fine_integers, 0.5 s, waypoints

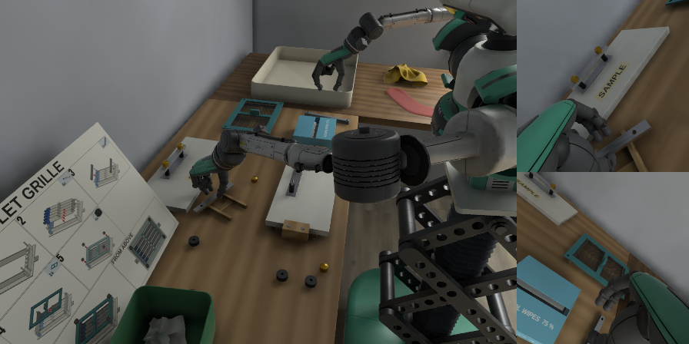R 411 -342 155, 0 -1 -100, 100 0 0, 34, tips 14 23 124, 24 71 126, 7 72 126, -10 40 66, -21 39 60. L 639 142 34, -1 0 -100, -92 39 0, 22, tips 15 -30 124, 24 -67 125, 6 -66 125, -10 -40 65, -21 -39 59. Camera 334 862 638, 21 -79 -57, -97 -25 0
41089,-34158,15493,22182,22176,-92,3379,1440,2250,12443,2406,7107,12568,672,7152,12565,-957,4038,6590,-2106,3908,5962,63853,14246,3380,17292,-26151,-14,2172,1546,-2976,12375,2364,-6667,12521,607,-6629,12471,-977,-3999,6505,-2133,-3916,5861

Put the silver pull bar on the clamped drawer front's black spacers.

41095,-34193,15504,22180,22176,-86,3389,1453,2240,12442,2404,7113,12567,669,7157,12561,-963,4012,6574,-2086,3905,5970,63844,14234,2168,17310,-26151,-7,1999,1517,-3024,12447,2364,-6392,12536,611,-6333,12565,-962,-4005,6601,-2055,-3895,5961
